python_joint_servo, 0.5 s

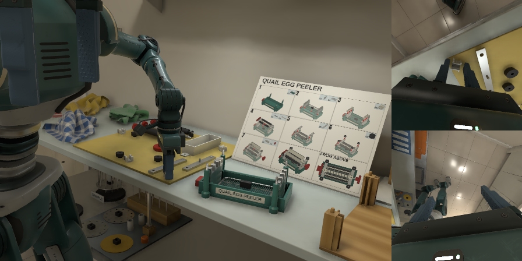R joints 12 116 13 117 -55 99 -150, 303 -373 1243, 0 0 -100, 0 -100 0, 110. L joints 47 76 -84 135 56 -72 -94, 262 281 878, 0 0 -100, -38 92 0, 33. Torso joints 476. Base. Camera 481 -707 1304, -14 95 -28, 99 16 4
right.servo_j([0.206, 2.024, 0.228, 2.040, -0.966, 1.734, -2.616])
right.gripper.move(0.110)
left.servo_j([0.813, 1.332, -1.467, 2.350, 0.976, -1.260, -1.642])
left.gripper.move(0.033)
torso.move(0.476)
base.move(0.000, 0.000, 0.000)

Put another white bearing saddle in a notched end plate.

left.servo_j([0.811, 1.333, -1.467, 2.350, 0.974, -1.258, -1.642])
left.gripper.move(0.000)
